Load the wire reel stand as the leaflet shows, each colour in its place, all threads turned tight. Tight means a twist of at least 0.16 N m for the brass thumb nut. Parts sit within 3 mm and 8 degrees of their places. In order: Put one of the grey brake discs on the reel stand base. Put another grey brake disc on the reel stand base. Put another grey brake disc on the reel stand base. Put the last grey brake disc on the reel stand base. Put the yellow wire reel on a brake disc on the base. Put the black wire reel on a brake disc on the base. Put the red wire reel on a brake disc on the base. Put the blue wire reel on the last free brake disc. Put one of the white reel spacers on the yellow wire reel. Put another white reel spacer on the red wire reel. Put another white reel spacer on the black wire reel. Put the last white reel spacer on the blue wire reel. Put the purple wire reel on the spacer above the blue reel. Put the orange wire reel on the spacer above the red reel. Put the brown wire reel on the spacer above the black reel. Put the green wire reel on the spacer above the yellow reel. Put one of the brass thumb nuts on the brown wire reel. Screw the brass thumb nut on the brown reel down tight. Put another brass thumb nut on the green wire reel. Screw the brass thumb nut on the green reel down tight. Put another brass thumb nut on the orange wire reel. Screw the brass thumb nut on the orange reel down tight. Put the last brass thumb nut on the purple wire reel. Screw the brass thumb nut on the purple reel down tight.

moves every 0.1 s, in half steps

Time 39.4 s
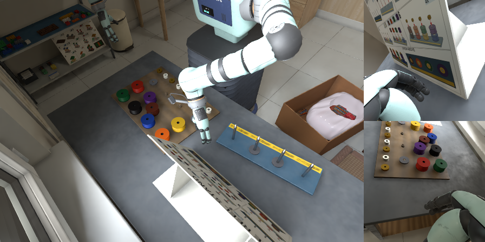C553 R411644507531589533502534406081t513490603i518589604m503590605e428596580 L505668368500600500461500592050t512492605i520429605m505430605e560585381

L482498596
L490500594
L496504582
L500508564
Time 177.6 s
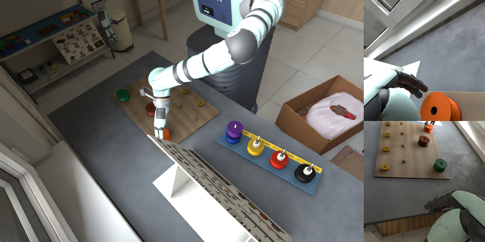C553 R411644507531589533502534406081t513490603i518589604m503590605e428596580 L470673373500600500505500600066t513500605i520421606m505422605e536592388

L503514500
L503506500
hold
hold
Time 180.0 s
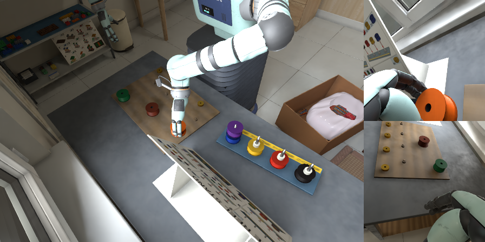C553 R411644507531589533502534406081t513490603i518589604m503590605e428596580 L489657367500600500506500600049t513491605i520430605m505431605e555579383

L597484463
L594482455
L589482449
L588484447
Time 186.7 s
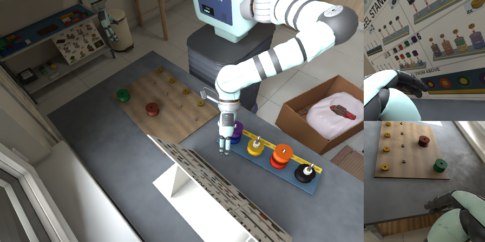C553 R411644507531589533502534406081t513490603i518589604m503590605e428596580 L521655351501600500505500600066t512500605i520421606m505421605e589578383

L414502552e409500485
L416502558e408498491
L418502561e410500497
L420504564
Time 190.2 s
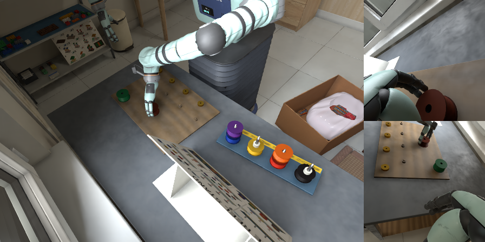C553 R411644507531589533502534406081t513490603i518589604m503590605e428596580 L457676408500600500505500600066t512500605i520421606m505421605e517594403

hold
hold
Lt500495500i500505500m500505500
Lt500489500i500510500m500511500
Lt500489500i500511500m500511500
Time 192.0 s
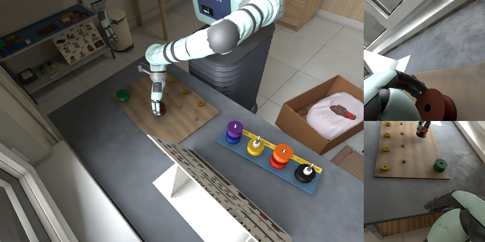C553 R411644507531589533502534406081t513490603i518589604m503590605e428596580 L467668401500600500504500600049t512491605i520430605m505430605e525588396

L576474424500496500500
L569476419
L567476416
L567476416499496498500
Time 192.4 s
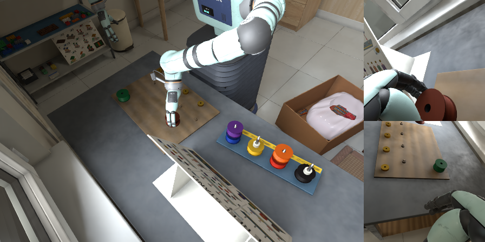C553 R411644507531589533502534406081t513490603i518589604m503590605e428596580 L482664382499600500503500600049t512491605i520430605m505430605e543583386

L572478419
L576478424500498500500
L578478427500498500500
L583478431500496500500
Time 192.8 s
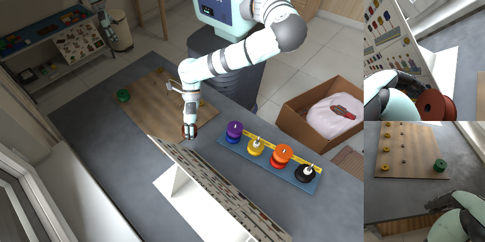C553 R411644507531589533502534406081t513490603i518589604m503590605e428596580 L499660365499600500500500600049t512491605i520430605m505430605e562579382

L587480436
L589480442499498498500
L591480445499496498500
L595480447
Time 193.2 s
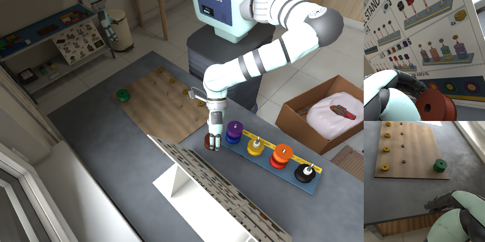C553 R411644507531589533502534406081t513490603i518589604m503590605e428596580 L518656351500600500498500600049t512491605i520430605m505430605e582578382

L597480453500498500500
L600480460500498500500
L601478465499496498500
L602478469
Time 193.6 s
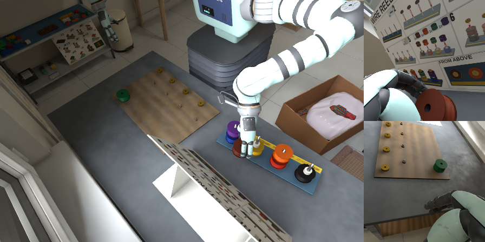C553 R411644507531589533502534406081t513490603i518589604m503590605e428596580 L540652342500600500496500600049t512491605i520430605m505430605e603578388

L604478475500498500500
L605478480500496500500
L605478484
L606476489t502486498
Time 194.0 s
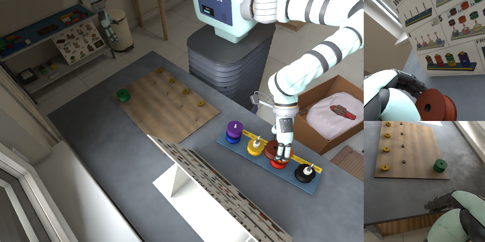C553 R411644507531589533502534406081t513490603i518589604m503590605e428596580 L564647337499600500495500600049t512491605i520430605m505430605e620580399

L606476489500496500500
L603476481
L599478469e529512533
L579496469499498498500e515508516
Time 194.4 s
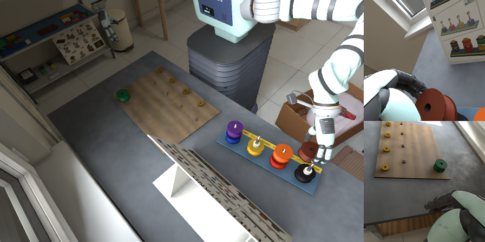C553 R411644507531589533502534406081t513490603i518589604m503590605e428597580 L586644331499600500493500600049t513491604i520430605m505430605e631582410

L546524478499496498500e500506497
L522534489
L508524497
L501512502500498500500
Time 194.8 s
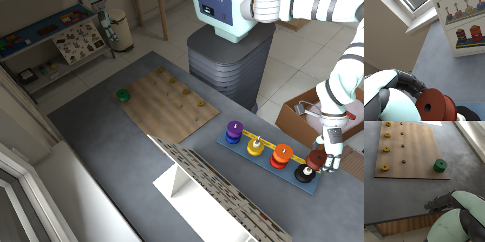C553 R411644506531589533502534406081t513490603i518589604m503590605e428597579 L590650329500600500491500600049t513491604i520430605m505430605e631582409

L500502503
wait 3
Lt500486499m500506499
L498496504
hold
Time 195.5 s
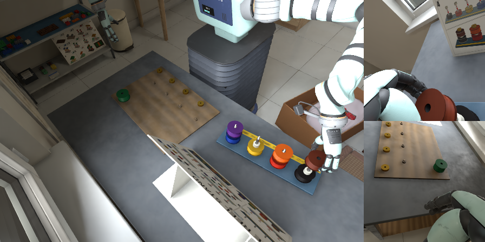C553 R411644507531589533502534406081t513490603i518589604m503590605e428597580 L590651329500600500490500600049t513491604i520430605m505430605e631582409

hold
hold
L501500502
L501504502
L501510502
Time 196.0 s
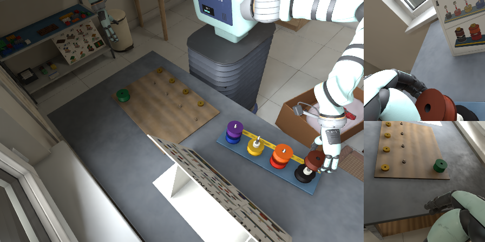C553 R411644507531589533502534406081t513490603i518589604m503590605e428597580 L590652329500600500491500600049t512491604i520430605m505430605e631582409

L501516502
L501514502
L501510502
L501504502
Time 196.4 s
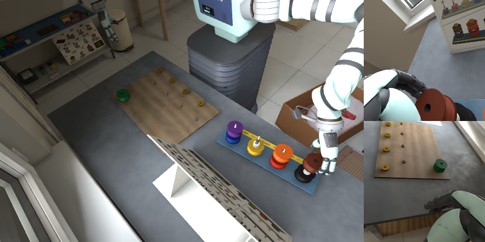C553 R411644507531589533502534406081t513490603i518589604m503590605e428597580 L590656329500600501490499600049t512491604i520430605m505430605e629582407

hold
hold
L500514503
L500530503
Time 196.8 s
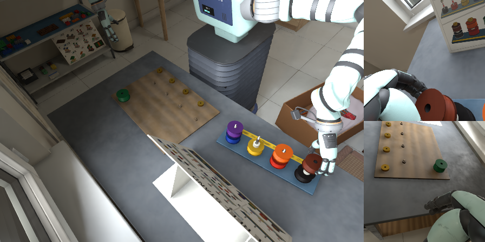C553 R411644507531589533502534406081t513490603i518589604m503590605e428597580 L590658329500600500490500600049t512491604i520430605m505430605e629582407

L500526500
L501516502t500489499i500505500m500505499
L501506502t500496500i500502500m500502500
L501500502t500501500i500499500m500499500
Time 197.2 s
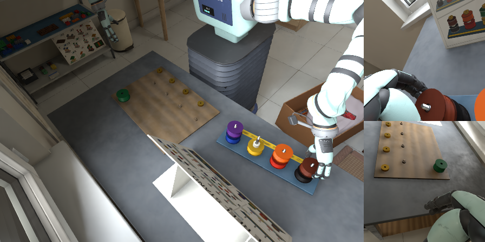C553 R411644506531589533502534406081t513490603i518589604m503590605e428597580 L590663329500600501490499600050t512492604i520429605m505430605e627582405

Lt500501500i500499500m500499500
L500496503t500502500i500498500m500498500
Lt500502500i500497500m500497500
Lt500505500i500495500m500495500
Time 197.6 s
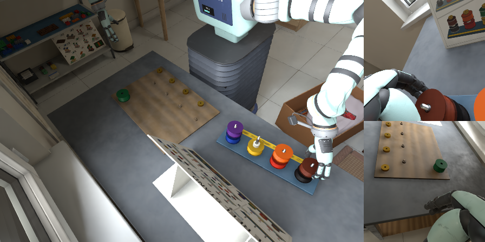C553 R411644507531589533502534406081t513490603i518589604m503590605e428597580 L590663329500600500490500600054t512494605i520427605m505427605e627582404

Lt500504500i500497500m500497500
hold
Lt501500500
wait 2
L501472502500504500500t500503500i499497500m500497500
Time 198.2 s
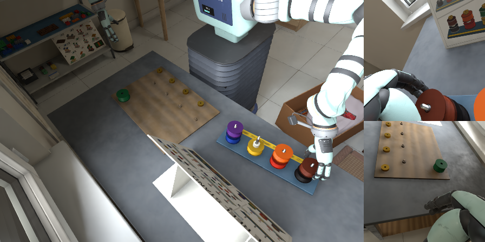C553 R411644507531589533502534406081t513490603i518589604m503590605e428597580 L590663329500600500490500600060t513497605i521424605m505424605e627582404

L496450505500506500500
L473448520498508501500t500502500i500498500
L442456533498510501500
L418474534500510500500
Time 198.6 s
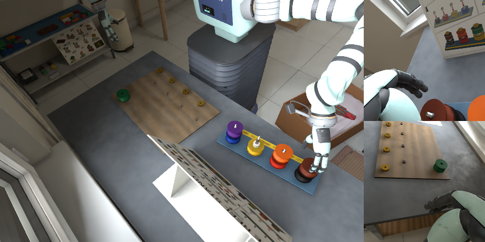C553 R411644507531589533502534406081t513490603i518589604m503590605e428597580 L583653333499600500497500600066t513500605i520422605m505422605e630581408

L404494529502510499500
L398504521500510500500
L396504515500510500500
L398500516500510500500
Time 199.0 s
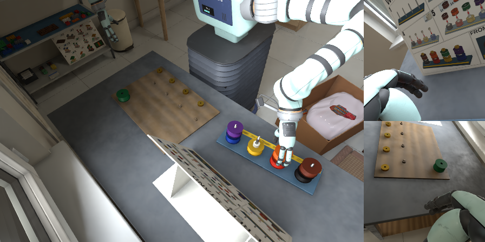C553 R411644507531589533502534406081t513490603i518589604m503590605e428597579 L561653338500600500504500600066t513500605i520422605m505422605e620580399

L398500521501510502500
L399500525501510502500
L401502528498510501500
L402502536498512501500
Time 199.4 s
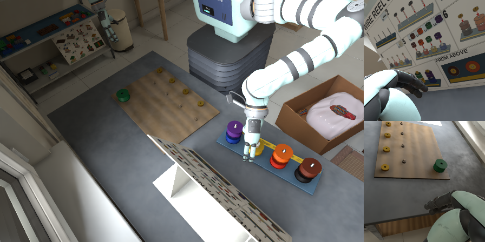C553 R411644507531589533502534406081t513490603i518589604m503590605e428596580 L538654343500600500511500599066t513500605i520422605m505422605e606579389

L404502539500512500500
L408500544501510502500e420496472
L409500548501510502500
L411500554498510501500
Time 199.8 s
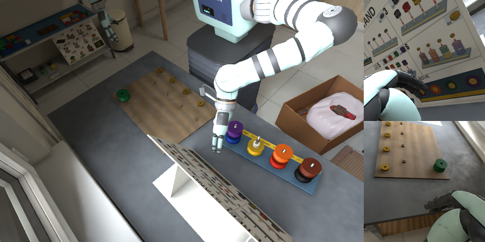C553 R411644507531589533502534406081t513490603i518589604m503590605e428596580 L517655353500600500520500598066t513500605i520422605m505422605e589578383

L413502557498510501500
L416502562501510502500
L420500567501510502500
L422500570500510500500
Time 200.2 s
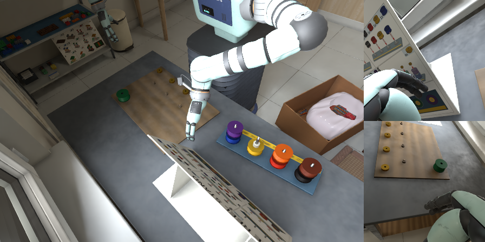C553 R411644507531589533502534406081t513490603i518589604m503590605e428596580 L497656366500600500527500596066t513500605i520422605m505422605e571579381

L426502572500512500500
L432502576500512500500
L435502580501510502500
L438502584501510502500
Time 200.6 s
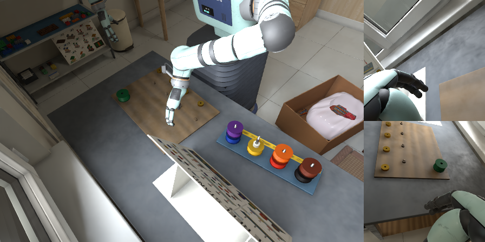C553 R411644507531589533502534406081t513490603i518589604m503590605e428596580 L481657384500600500535500594066t513500605i520422605m505422605e553579383

L442502586501510502500
L439502583500510500500
L433502577500510500500
L424502569501510502500
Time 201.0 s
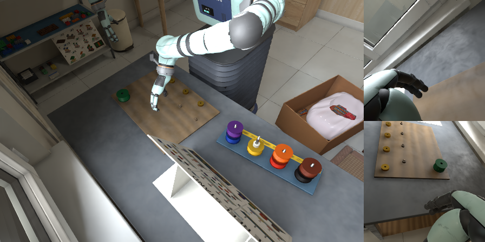C553 R411644507531589533502534406081t513490603i518589604m503590605e428596580 L467658402501600500542500591066t513500605i520422605m505422605e535581391

L418502561501510502500
L415502556500512503500
L415502553500512503500
L414500552501510502500
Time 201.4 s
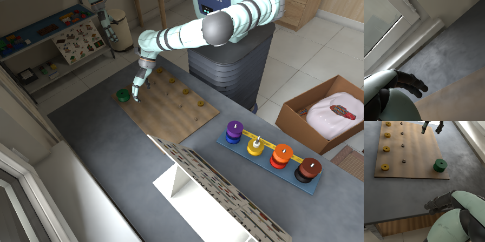C553 R411644507531589533502534406081t513490603i518589604m503590605e428596580 L448659415501600500549500587066t513500605i520422605m505422605e519585402

L414500552501510502500
L412502553500510503500
L415504550500510503500
L436518538500512503500
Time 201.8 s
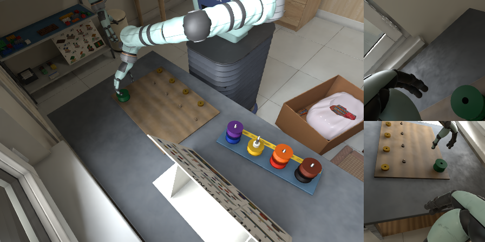C553 R411644507531589533502534406081t513490603i518589604m503590605e428596580 L428661428501600500555499583066t513500605i520422605m505422605e506592418

L458530524498510504500
L480530510498508504500
L496524501500506503500
L503512498
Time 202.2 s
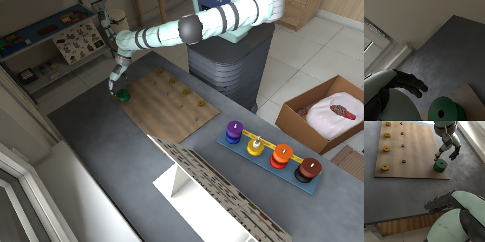C553 R411644507531589533502534406081t513490603i518589604m503590605e428596580 L421668431500600500560500580066t513500605i520422605m505422605e503599425

L503502498
hold
hold
hold
hold
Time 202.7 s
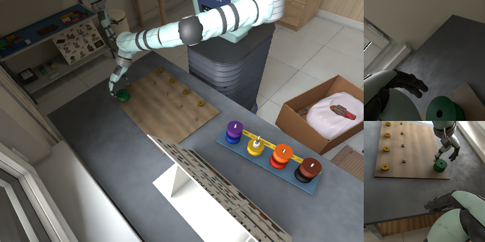C553 R411644507531589533502534406081t513490603i518589604m503590605e428596580 L421668431500600500561500580066t513500605i520422605m505422605e503599425

L506496498
hold
L506496498
L504496499
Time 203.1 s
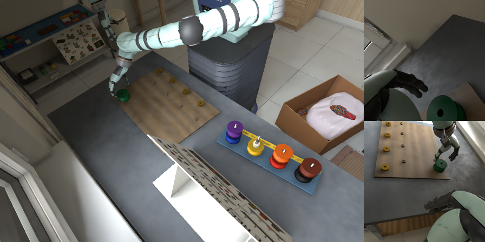C553 R411644507531589533502534406081t513490603i518589604m503590605e428596580 L422668431500600500561500580066t513500605i520422605m505422605e503599424

hold
hold
L503512500
L501528502
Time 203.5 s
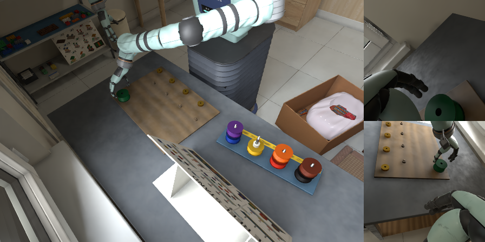C553 R411644507531589533502534406081t513490603i518589604m503590605e428596580 L422671431500600500560500580066t513500605i520422605m505422605e503600424

L502530499
L503522500
L503512500
L504506499
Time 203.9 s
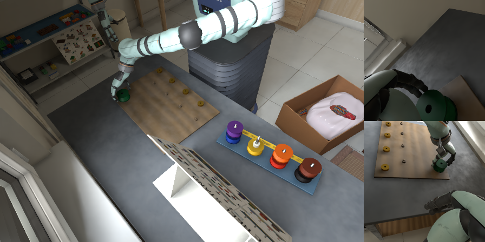C553 R411644507531589533502534406081t513490603i518589604m503590605e428596580 L421676431500600500560500580066t513500605i520422605m505422605e502604426

hold
hold
L503496500t500497500i500503500m500503500
Lt500492500i500508500m500508500
L503498500t500494500i500502500m500505500
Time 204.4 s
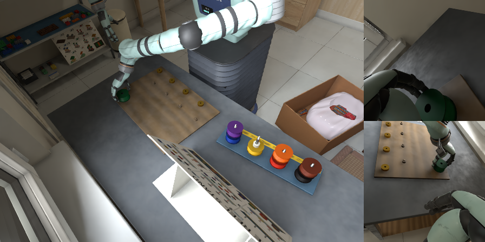C553 R411644507531589533502534406081t513490603i518589604m503590605e428596580 L422676431500600500561500580056t513495605i520427605m505426605e502604426

Lt500495500i500502500
Lt500499500i500502500m500502500
Lt500496500i500505500m500505500
Lt500496500i500505500
Lt500499500i499500500m501500500
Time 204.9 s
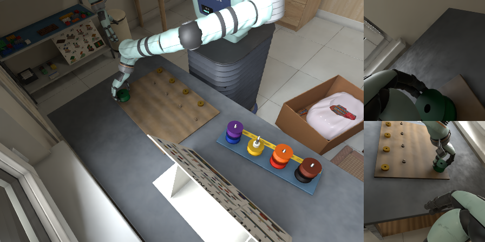C553 R411644507531589533502534406081t513490603i518589604m503590605e428596580 L422676431500600500561500580052t513493605i520429605m505429606e502605426

Lt500494500i499502500m500502500
Lt500488499i499504500m500504499
Lt501485499i500506500m500507499
hold
Lt501486499i500508500m500508499
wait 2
L514476495
L529458486500498500500e514472465
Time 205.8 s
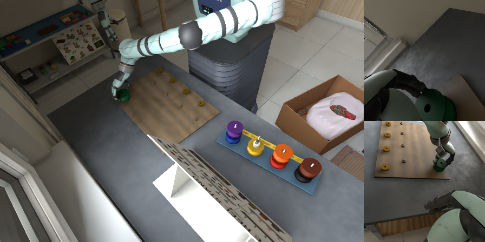C553 R411644507531589533502534406081t513490603i518589604m503590605e428596580 L422674430500600500560500580049t513492605i520429606m505430605e503603424

L557460470500496500500
L582468456500496500500
L593476451502494499500
L595478450502494499500
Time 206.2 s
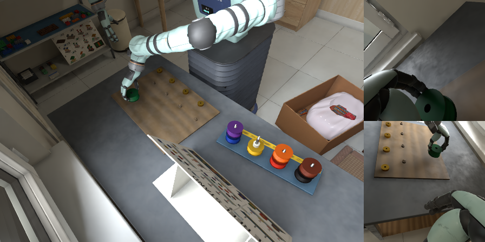C553 R411644507531589533502534406081t513490603i518589604m503590605e428596580 L438668422499600500558501582049t513492605i520430606m505430605e512593408

L595478450500494497500
L596480448500494497500
L595478447500494497500e574478442
L593478444500494497500e578482447
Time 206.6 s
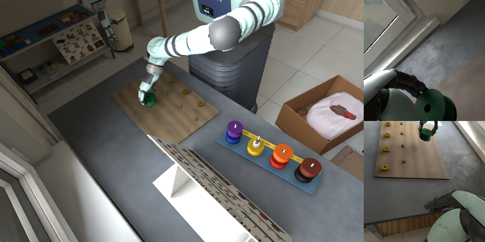C553 R411644507531589533502534406081t513490603i518589604m503590605e428596580 L458664410499600500555501584049t513492605i520430606m505430605e528585394

L583478434502494499500e579480456
L574478425500494500500
L568478417499494498500
L563478414
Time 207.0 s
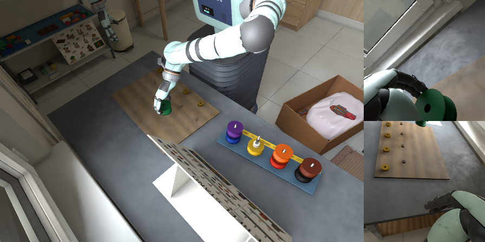C553 R411644507531589533502534406081t513490603i518589604m503590605e428596580 L474660394499600500551501586049t513492605i520430606m505430605e547581385

L563478414499496498500
L566480418500494500500
L572480422500494500500
L576480424500494500500
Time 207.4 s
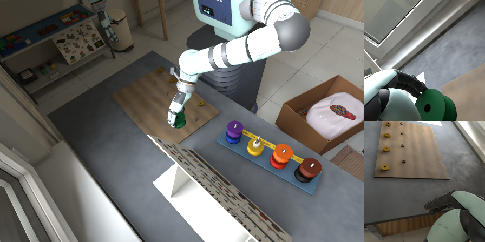C553 R411644507531589533502534406081t513490603i518589604m503590605e428596580 L488656375499600500548500588049t513492605i520430606m505430605e566579381

L580482430500494500500
L585482440499494498500
L591482452499494498500
L598482464500494500500
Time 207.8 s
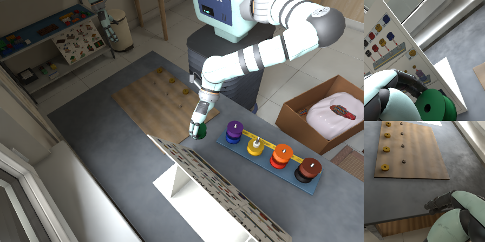C553 R411644507531589533502534406081t513490603i518589604m503590605e428596580 L507652361500600500544500590049t513492605i520430606m505430605e586578383

L603482471500494500500
L605484477
L605484484500496497500
L603482491502494499500
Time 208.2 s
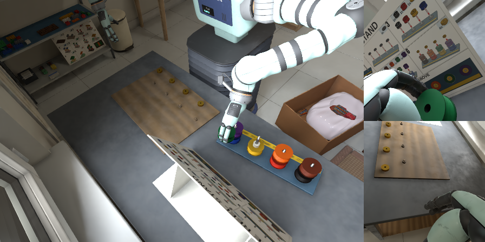C553 R411644507531589533502534406081t513490603i518589604m503590605e428596580 L530649355500600500541500591049t513492605i520430606m505430605e608578391

L602480497500494500500
L601484502500494500500
L582496506500494500500
L558508507
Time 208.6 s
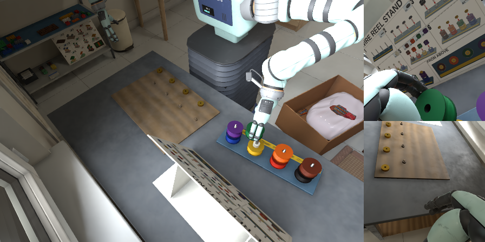C553 R411644507531589533502534406081t513490603i518589604m503590605e428597580 L551647355499600500537501593049t513492605i520430606m505430605e626580404

L532514503500496497500
L511514502
hold
L501498502500498500500
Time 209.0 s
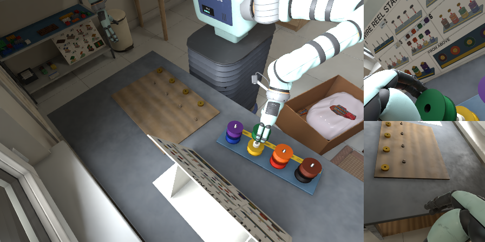C553 R411644507531589533502534406081t513490603i518589604m503590605e428597579 L555650355500600500535500594049t513492605i520430606m505430605e628580406

L501496502
hold
hold
hold
L500498503
